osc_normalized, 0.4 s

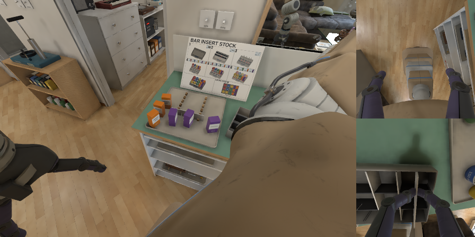R -56 -677 70, -8 16 -98, -99 -13 6, 0, tips 0 -5 145, 0 8 146. L 283 24 265, 0 0 -100, 0 -100 0, 126, tips 0 75 146, 0 -74 147. Base. Head -50 48. Camera 73 -64 564, 43 -51 -75, -77 -64 0

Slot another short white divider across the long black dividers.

[0.003, 0.001, -0.108, 0.000, 0.000, 0.000, 1.00, 0.000, 0.000, 0.000, 0.000, 0.000, 0.000, 0.000, 0.000, 0.000, 0.000, 0.000, 0.000, -1.00, 0.000, 0.000, 0.000, 0.000, 0.000, 0.000, 0.000, 0.000, 0.000, 0.000, 0.000]
